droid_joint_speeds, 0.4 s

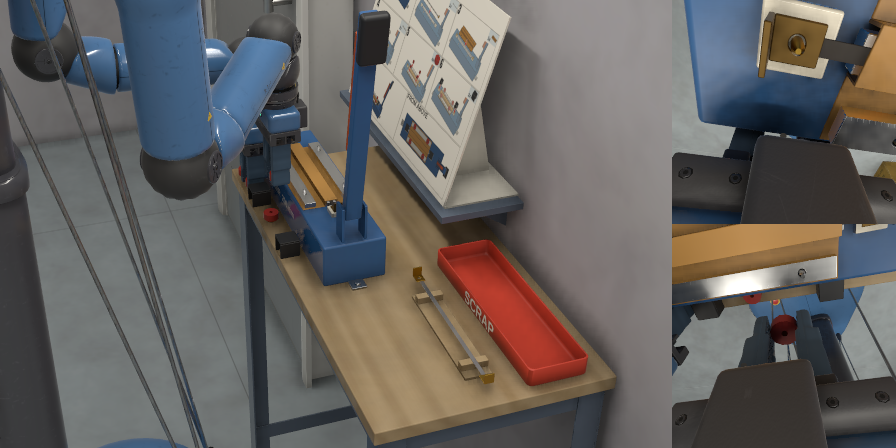R joints -42 -2 105 0 -103 51, 332 16 114, 0 0 -100, -15 -99 0, 23. L joints -9 -11 96 0 -86 0, 359 170 16, 0 0 -100, -17 -99 0, 30. Torso joints 819. Base. Camera -326 -1362 974, 41 74 -53, 88 -48 0

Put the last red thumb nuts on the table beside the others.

[0.00, 0.00, -0.49, 0.00, 0.49, 0.03, 0.86, 0.00, 0.00, 0.00, 0.00, 0.00, 0.00, 0.68, 0.000, 0.000, 0.000, 0.000]
